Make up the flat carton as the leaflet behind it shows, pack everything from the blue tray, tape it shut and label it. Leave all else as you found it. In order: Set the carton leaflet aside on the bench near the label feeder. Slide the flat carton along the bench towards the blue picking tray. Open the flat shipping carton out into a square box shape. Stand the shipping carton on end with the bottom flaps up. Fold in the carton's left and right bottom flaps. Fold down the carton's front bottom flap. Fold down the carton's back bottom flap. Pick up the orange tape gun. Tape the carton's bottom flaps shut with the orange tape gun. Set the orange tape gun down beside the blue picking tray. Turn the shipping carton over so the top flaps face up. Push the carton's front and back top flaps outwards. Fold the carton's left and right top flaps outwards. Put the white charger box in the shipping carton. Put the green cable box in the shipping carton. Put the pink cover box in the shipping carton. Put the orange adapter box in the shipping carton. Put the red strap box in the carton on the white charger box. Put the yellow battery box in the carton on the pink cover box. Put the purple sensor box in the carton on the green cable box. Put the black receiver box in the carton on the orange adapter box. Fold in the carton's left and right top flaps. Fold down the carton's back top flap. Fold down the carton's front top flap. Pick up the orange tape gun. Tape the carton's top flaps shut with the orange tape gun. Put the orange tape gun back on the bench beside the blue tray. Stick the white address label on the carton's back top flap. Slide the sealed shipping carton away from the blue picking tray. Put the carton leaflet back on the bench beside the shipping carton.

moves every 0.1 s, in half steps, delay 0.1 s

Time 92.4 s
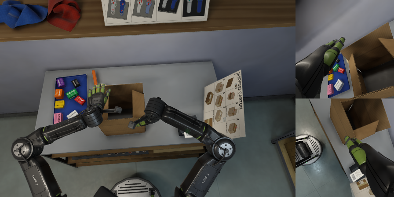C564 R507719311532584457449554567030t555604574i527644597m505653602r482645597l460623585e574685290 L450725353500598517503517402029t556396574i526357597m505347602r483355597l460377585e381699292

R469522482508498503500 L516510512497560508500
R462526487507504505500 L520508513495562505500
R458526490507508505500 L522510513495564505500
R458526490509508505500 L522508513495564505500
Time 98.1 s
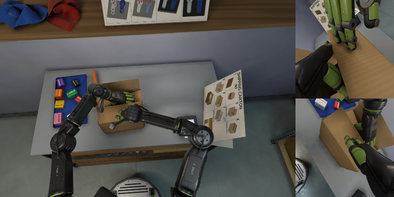C564 R480747333514596476450528582027t555604574i527644597m508648608r482646596l460623585e559697303 L464765368499600498401499489096t518536606i516373608m506371609r487369604l469375583e407724304

R503558506m491509490 Li505497498
Rm490510489r500500499 Lt502501500i506495497
Rm490505493 Li509494496m500498499
R502520502m489507489 Lt502500500i510493496m500497499
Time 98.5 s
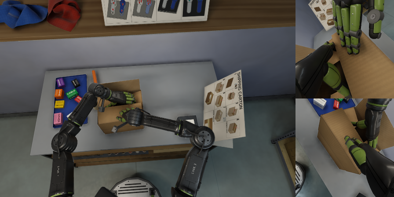C564 R480752333514596477450527582029t555604574i527644597m508653603r483645598l460623585e560700303 L464766368499600498401498488096t517537606i515374609m504373610r487369604l469375583e407724304

Rm488506491r500501498 Lt502500499i511493495
Rm488506491 L504488497i512493495m500497499
Rm487505492 L503486510i511493495m500497499
Rm488505493 L504478514t502502499i511494495
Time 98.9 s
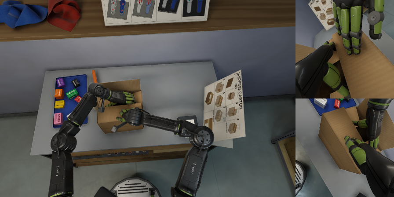C564 R480752333514596476450528582032t555604574i527644597m505657597r483643600l460623585e560700303 L464765370498600498401498488096t516536606i518371607m504371609r487369604l469375583e409723304

Rm489502497 L504470512t502502498i512495495
Rm490500499 L503452504m499498499
Rm490501497r500501498 L501436496t502502498
Rm492500499r501501498 L501422490t501502499i506497498
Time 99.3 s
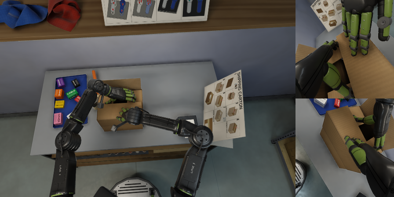C564 R480752334515596476450528582033t555604574i527644597m502661592r481645597l460623585e559700304 L464757372499600499401499490096t515535606i524369606m504368608r487369604l469375583e413718305

Rm492498502r501501498 L502416488i505496498m500501500
Rm494496505 L499446492t499501500i497501502
Rm495495506r503500499 L499480496t499499501i493504503m500501501
Rm496494507r503500498 L501496496t499499501i493504503
